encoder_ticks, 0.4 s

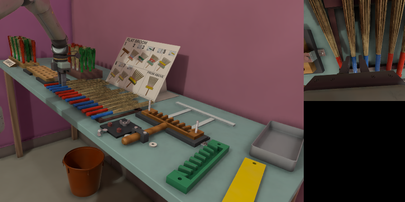R joints -65 55 18 73 -19 55 49, 203 618 28, 0 0 -100, 61 -79 0, 25. Torso joints 534. Camera 513 -521 373, 13 93 -34, 99 -11 8
1312,2678,2258,2880,1832,2668,2606,25,534

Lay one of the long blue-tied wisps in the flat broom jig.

1312,2678,2258,2879,1832,2669,2606,0,534
